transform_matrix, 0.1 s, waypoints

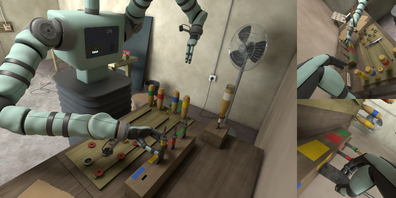R 572 -163 107, 96 4 -27, -3 100 2, 24, tips 13 20 104, 20 58 106, 6 55 105. L 411 267 278, 0 0 -100, -42 91 0, 81, tips 13 10 103, 20 -89 104, 5 -89 105. Base. Camera 771 -494 491, -54 69 -48, 77 64 5
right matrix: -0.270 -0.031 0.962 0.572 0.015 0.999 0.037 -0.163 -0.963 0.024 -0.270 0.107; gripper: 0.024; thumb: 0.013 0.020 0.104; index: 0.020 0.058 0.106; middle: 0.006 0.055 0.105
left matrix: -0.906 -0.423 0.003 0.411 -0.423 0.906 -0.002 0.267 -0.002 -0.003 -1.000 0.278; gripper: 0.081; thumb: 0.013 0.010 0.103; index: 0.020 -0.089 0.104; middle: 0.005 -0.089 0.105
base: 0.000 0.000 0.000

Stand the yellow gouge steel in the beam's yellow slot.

right matrix: -0.268 -0.031 0.963 0.570 0.013 0.999 0.036 -0.165 -0.963 0.023 -0.268 0.083; gripper: 0.010; thumb: 0.014 0.034 0.101; index: 0.018 0.048 0.103; middle: 0.005 0.049 0.103
left matrix: -0.906 -0.423 0.003 0.411 -0.423 0.906 -0.003 0.268 -0.001 -0.004 -1.000 0.278
